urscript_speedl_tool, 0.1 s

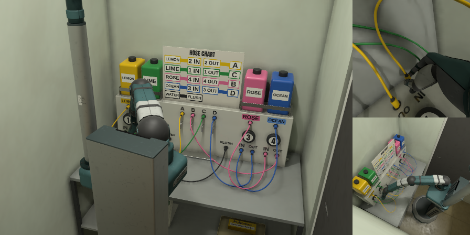R -187 996 1699, 53 76 36, -84 52 15, 2, tips 15 35 123, 16 59 126, 7 45 63. Base. Camera 1072, 0 45 89, 100 -1 0

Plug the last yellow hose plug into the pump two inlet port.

speedl(in_tool([0.009, 0.001, 0.007, 0.01, 0.06, 0.01]), a=5)
rq_move(255)
set_thumb([0.000, -0.020, 0.010])
set_index([0.000, 0.010, 0.010])
set_middle([0.000, 0.000, 0.000])
set_base([0.000, 0.000, 0.00])
